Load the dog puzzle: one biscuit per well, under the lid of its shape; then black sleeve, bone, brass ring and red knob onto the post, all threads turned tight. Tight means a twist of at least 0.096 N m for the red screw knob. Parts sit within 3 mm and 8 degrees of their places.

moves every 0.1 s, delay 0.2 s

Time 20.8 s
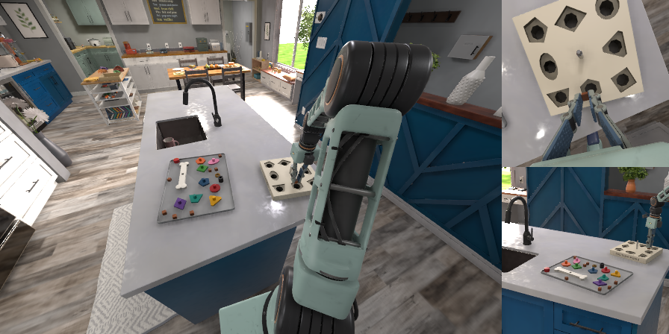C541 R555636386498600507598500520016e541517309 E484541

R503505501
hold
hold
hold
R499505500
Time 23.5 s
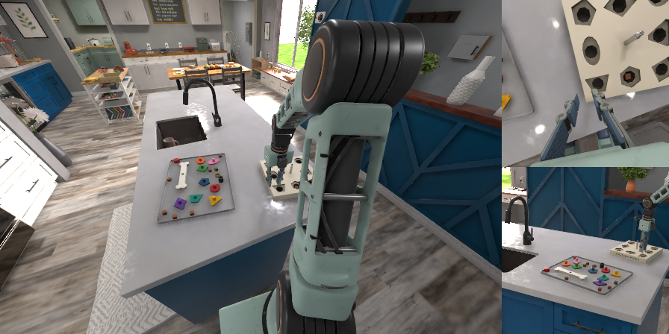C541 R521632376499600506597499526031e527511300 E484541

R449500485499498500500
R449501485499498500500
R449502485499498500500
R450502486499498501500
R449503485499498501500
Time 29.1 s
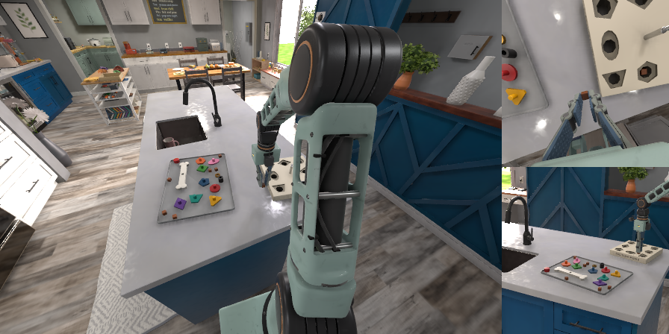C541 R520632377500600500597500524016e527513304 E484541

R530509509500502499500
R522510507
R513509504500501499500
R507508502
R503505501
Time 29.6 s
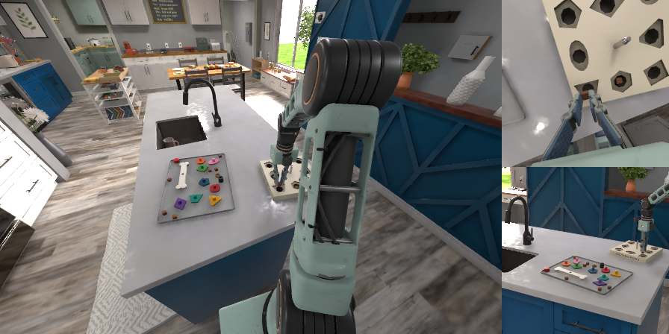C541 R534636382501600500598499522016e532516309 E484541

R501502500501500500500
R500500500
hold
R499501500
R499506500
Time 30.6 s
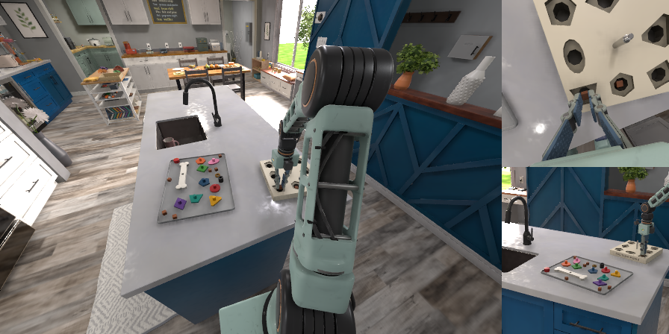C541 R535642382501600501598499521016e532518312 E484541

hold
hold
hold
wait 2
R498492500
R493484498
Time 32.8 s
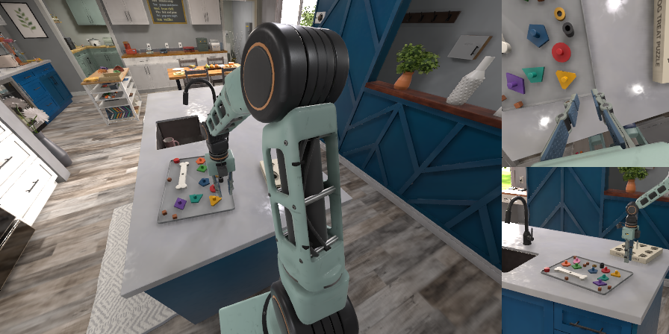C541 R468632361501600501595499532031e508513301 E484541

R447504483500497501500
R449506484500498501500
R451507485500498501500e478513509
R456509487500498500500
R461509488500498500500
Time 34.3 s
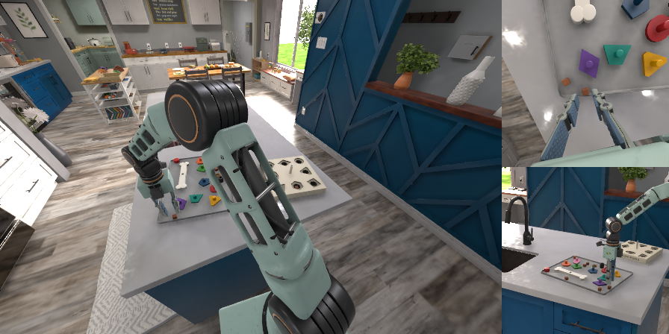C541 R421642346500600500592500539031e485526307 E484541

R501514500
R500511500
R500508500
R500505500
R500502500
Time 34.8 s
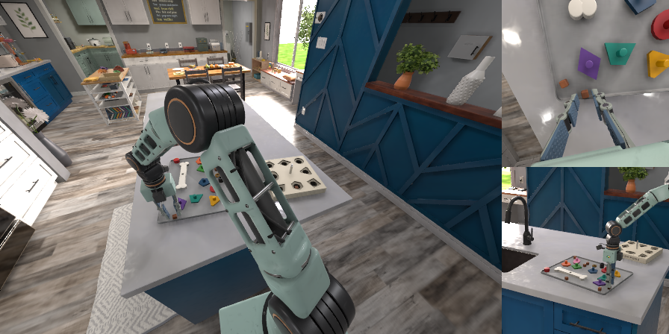C541 R421647346500600500592500539031e484528309 E484541

hold
R500500500500500500483
hold
hold
hold
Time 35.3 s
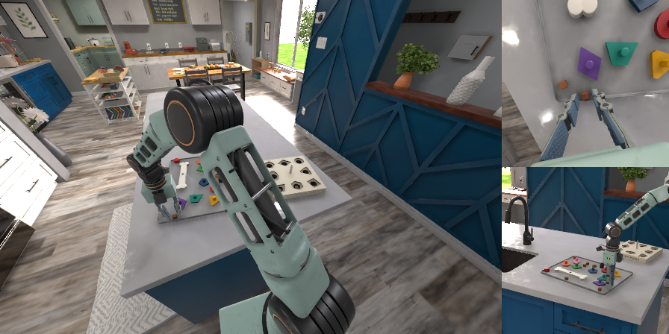C541 R421648346500600500592500539025e483529309 E484541

hold
hold
R501492501
R505484502
R515478506
R526477511500501500500
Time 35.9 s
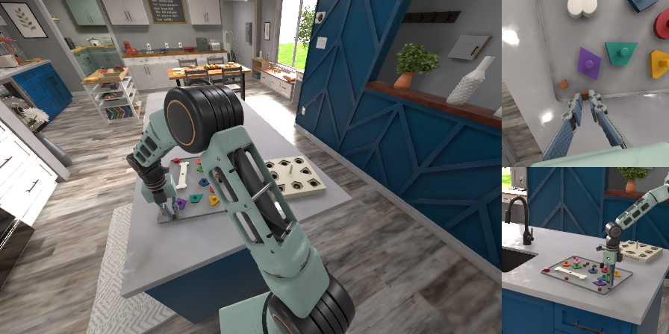C541 R421647347500600500592500539016e484528309 E484541

R536478515500502500500
R543479518500502500500
R547481520
R549484521500502500500
R548487521
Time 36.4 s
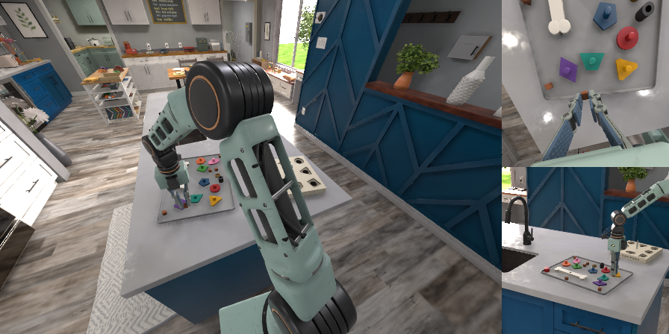C541 R439634354499600501593500537016e499518305 E484541

R548487521499502499500
R549488521
R549489521500502499500
R549491521
R550491522500502500500
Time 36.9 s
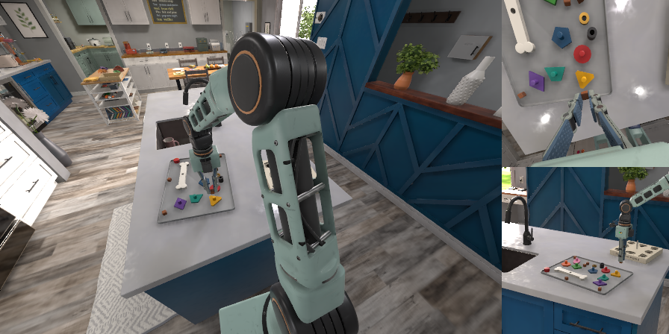C541 R463627365500600500594500534016e509514303 E484541

R551492522
R550493521500502499500
R550493522
R549494522500501499500
R550495521500502500500
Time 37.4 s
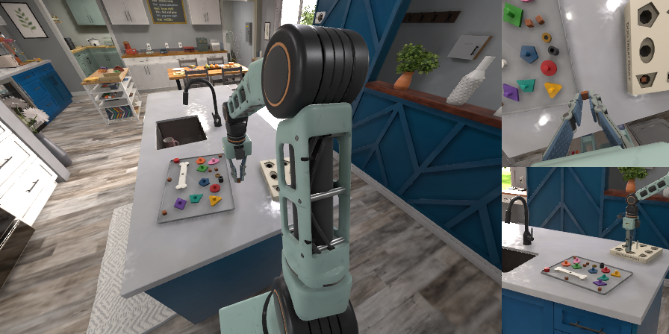C541 R491623376500600500595500531016e519513303 E484541

R550495522
R550496521500502499500
R551497522
R550498522501502499500
R550499522501502500500
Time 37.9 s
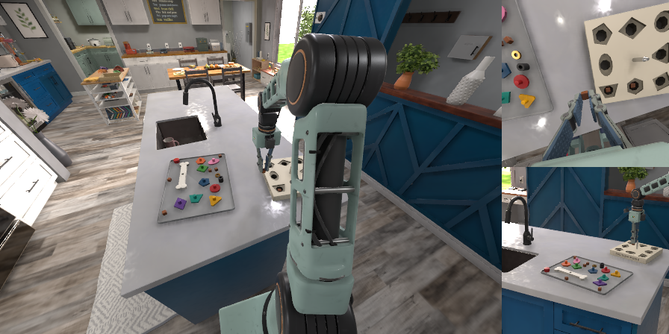C541 R518620388500600500596500528016e527515308 E484541

R550500522
R550501522500501499500
R550503521500502499500
R549505521501502500500e524520519
R549509521501502500500e525523519
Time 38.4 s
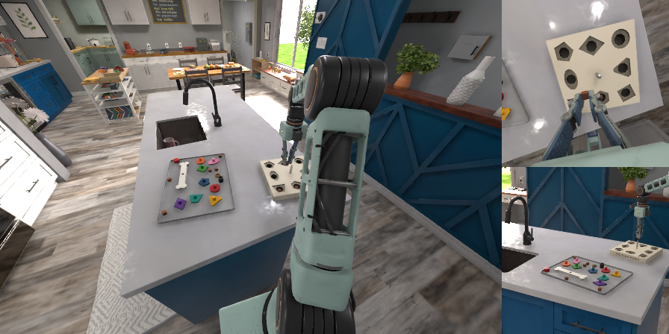C541 R546619400500600500597500526016e536522317 E484541

R547513520
R537520516500501499500
R526526512501502499500
R512527506
R503525502
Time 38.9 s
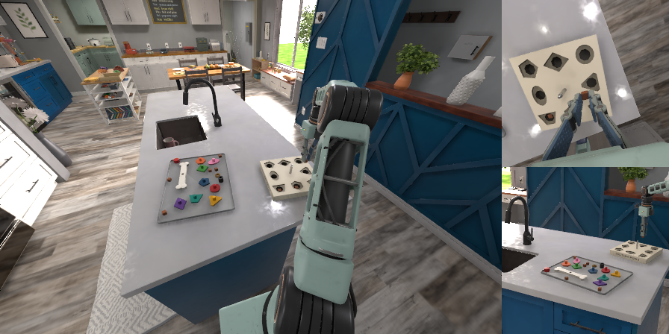C541 R570625411500600499597500523016e548535329 E484541

R500519500
R500513500
R500506500
hold
hold
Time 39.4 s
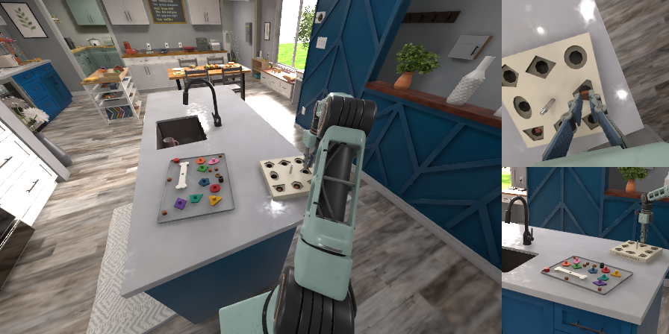C541 R574637413500600500598499521016e550540332 E484541

hold
R500506500
R500512500
R500513500499501500500
R500509500
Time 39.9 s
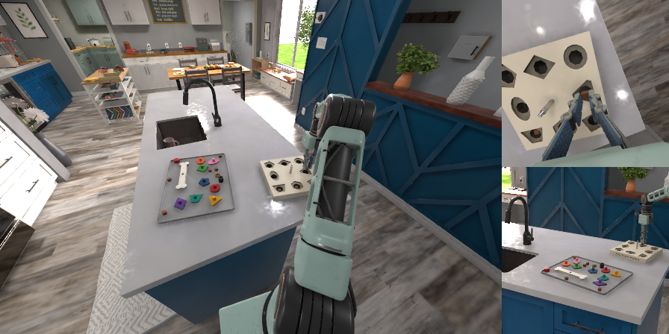C541 R574640413501600501598499521016e550541333 E484541

R500506500
R500504500500500500508
hold
hold
hold
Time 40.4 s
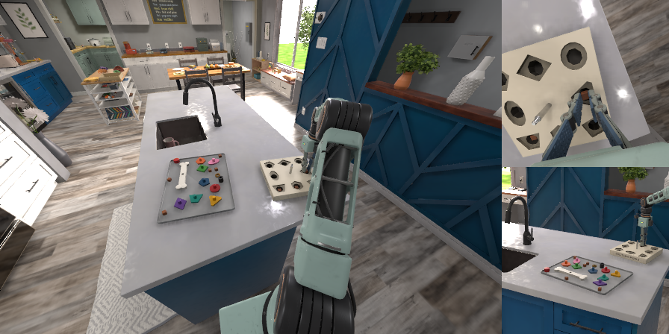C541 R574643413501600500598500521020e550543334 E484541

hold
hold
R500492500
R499484500
R494476502501499500500
R486472504502498500507
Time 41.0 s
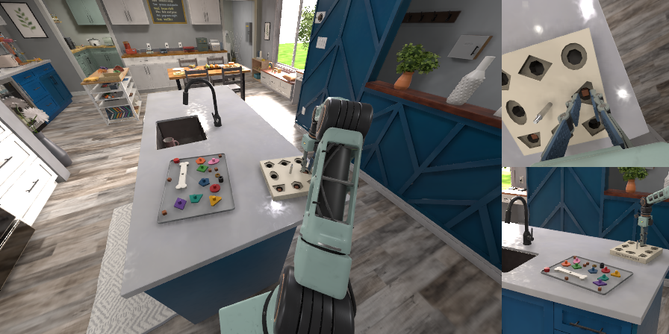C541 R574641413501600500598499521024e550542333 E484541

R474473508503497501500
R462477512505496501500
R455483515505495501500
R451488516505495502500
R452493516505496502500
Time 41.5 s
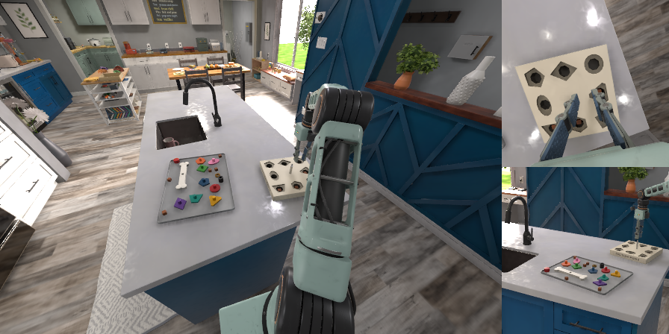C541 R558627418499600507596499527031e543534329 E484541

R451495516505495502500
R450497516505495502500
R450499517506496502500
R451501517506496502500
R451502516505495502500
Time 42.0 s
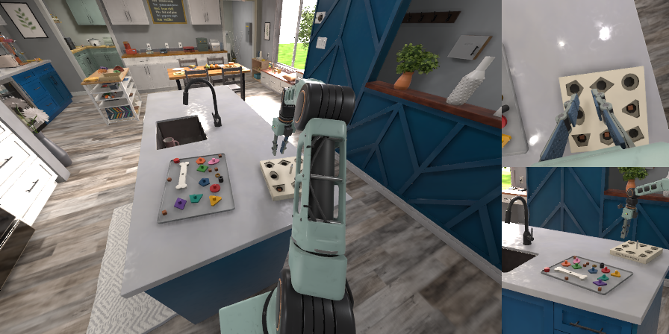C541 R533624425495599515594499534031e536533330 E484541

R451503517505495503500
R451505517505495503500
R452505516506496503500
R451506516506496502500
R450507516505495502500
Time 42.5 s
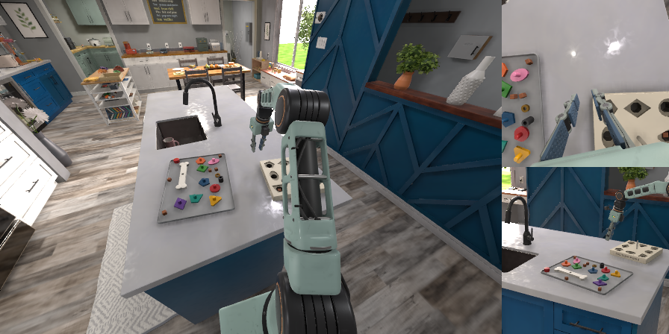C541 R504626435489596525590500543031e524537334 E484541

R451509517505495503500
R452510517505495503500
R453510516506495503500
R453511515506496503500
R456512515505496503500
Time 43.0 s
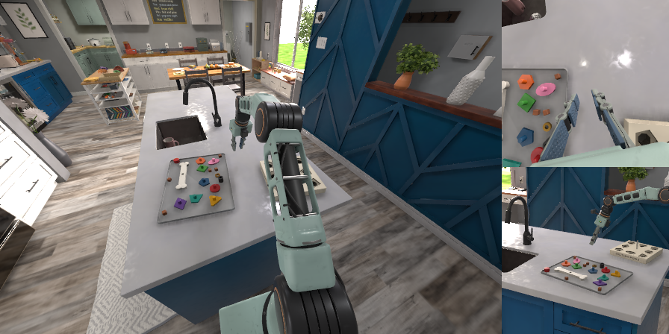C541 R477631444482593532586499551031e514547339 E484541

R462512513504496503500
R467513512504496503500
R473512509504497503500
R480512507503497502500
R489510504502498502500
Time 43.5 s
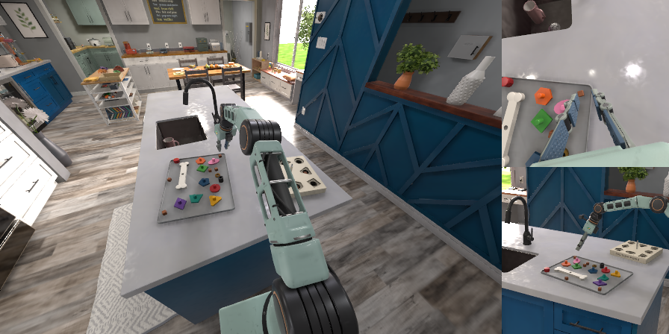C541 R459637450476590537583499556031e506557343 E484541

R494508502
R498504501
R499501500501500500500
hold
hold
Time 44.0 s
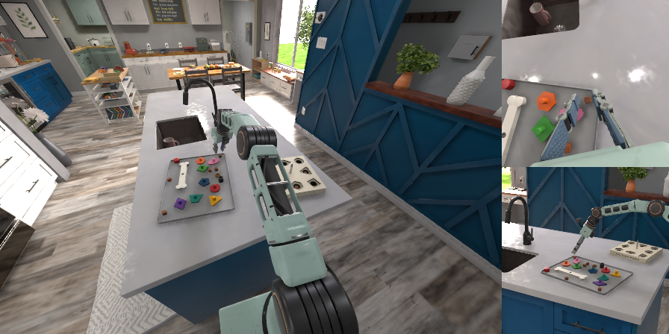C541 R454641452473588538582500558031e504562344 E484541

R500507501
R500514501
R500515500
R501511500500499500500
R501507500
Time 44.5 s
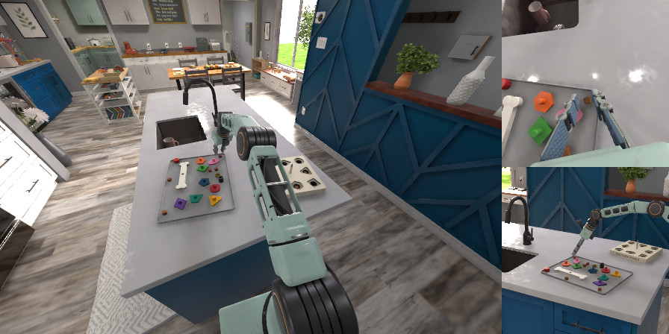C541 R454645452473588539582499558031e504564345 E484541

R500505501
R500502500
R500501500
R500500500
R500500500500500500483
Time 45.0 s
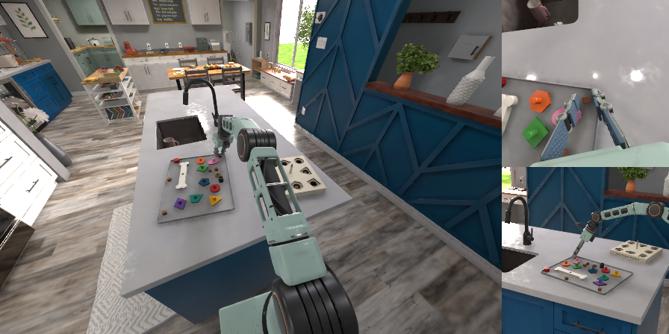C541 R454648452473588538581499559031e504565346 E484541

hold
hold
hold
hold
hold
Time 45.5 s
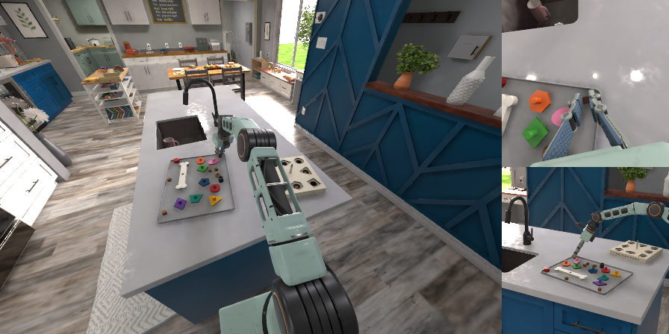C541 R454648452473588539581499559016e504565346 E484541

R501492500
R503483499500501500500
R511476495500503500500
R521474491500505500500
R534475487500506500500
R544479484499506500500
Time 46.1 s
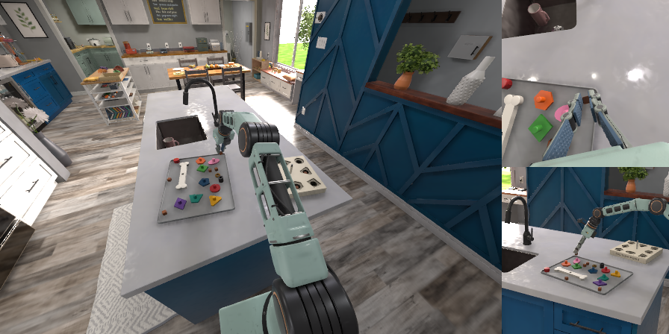C541 R459639450474588540583499555016e507555342 E484541

R548484482499507500500
R549488481499507500500
R550492480500507500500
R550495481500507500500
R550498481499507499500
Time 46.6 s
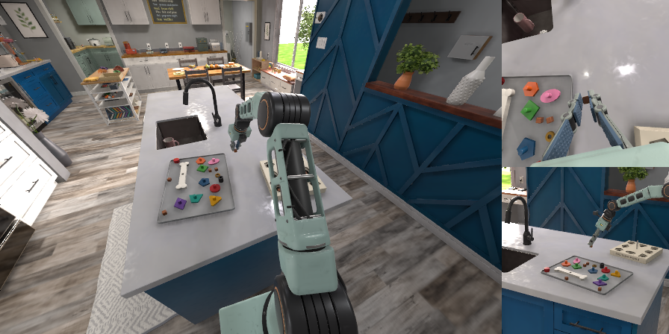C541 R482631442479588543589500545016e518538334 E484541

R551499481499507499500
R550501481499507500500
R548504482499507500500
R543507484499507500500
R536509486500507500500
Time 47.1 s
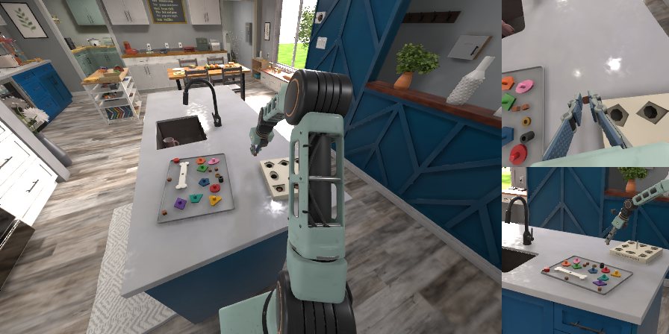C541 R509630431484588545594500533016e529527324 E484541

R528510489500506499500
R522511492499505499500
R513511495499504499500
R507510497
R502505499500501500500
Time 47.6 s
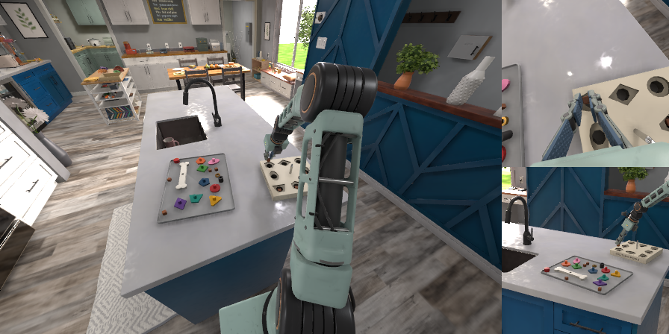C541 R526636425490588546598499522016e535524320 E484541

hold
R500500500
hold
R500501500
R500506500
R499511500
R499511501
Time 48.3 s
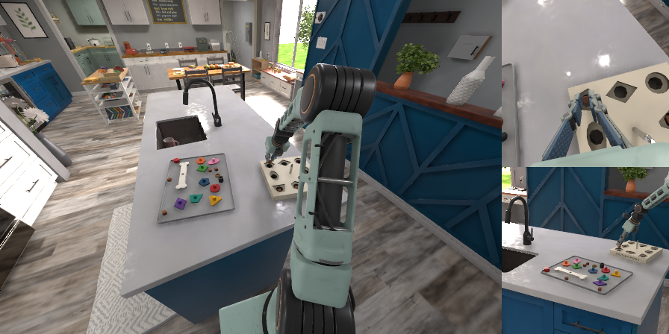C541 R526637425491588546598499521016e535524321 E484541

R500508501
R500506500
R500504500500500500508
hold
R500500500
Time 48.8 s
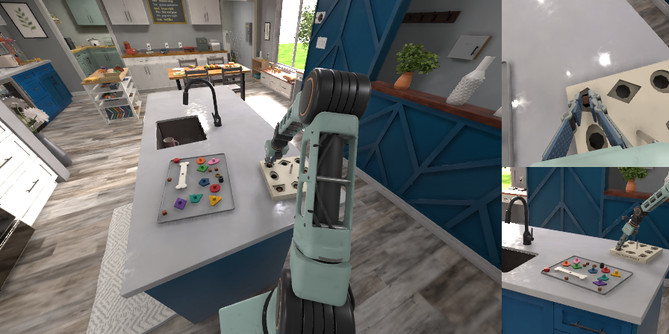C541 R526642425490588546598499521016e536527323 E484541

hold
hold
hold
R498493499
R494486496
R484483490498499500500
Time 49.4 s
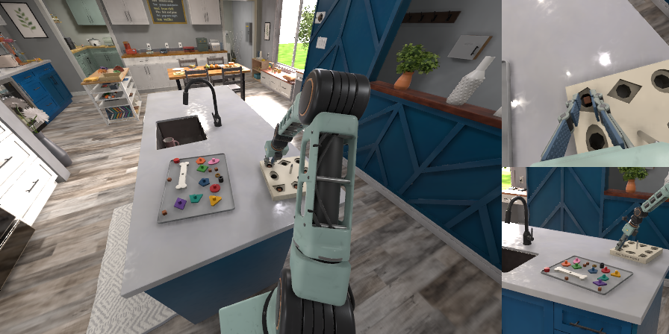C541 R526642425491588546598499521024e535526323 E484541

R474484484497498499507
R464487479496497499500
R458490475496496499500
R456493472495496499500
R455494472495497499500
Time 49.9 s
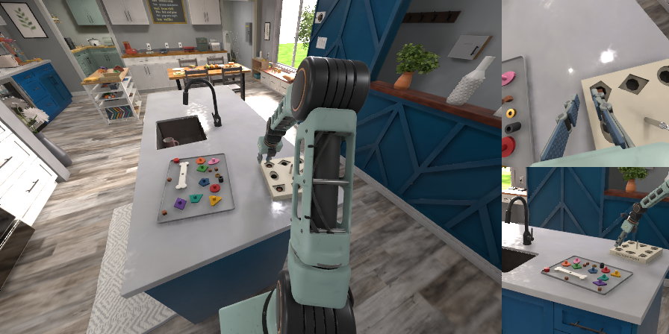C541 R513634417490590542597499525031e527520315 E484541

R454495471495497499500
R454497472495496499500
R454498472495496499500
R455499472495497498500
R455500472496497498500
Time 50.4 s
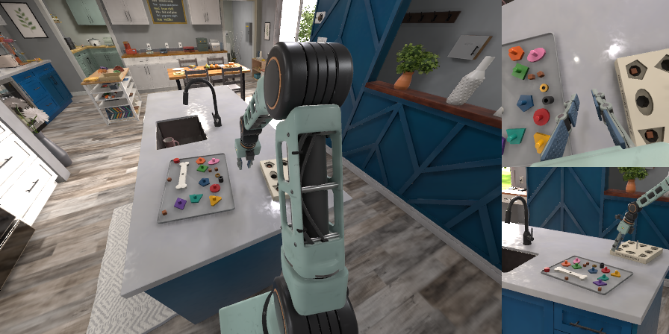C541 R490631403489593534595500530031e517516309 E484541

R455500472496496499500
R455501472495496499500
R454501473495496499500
R453502472495496499500
R454502472496497499500
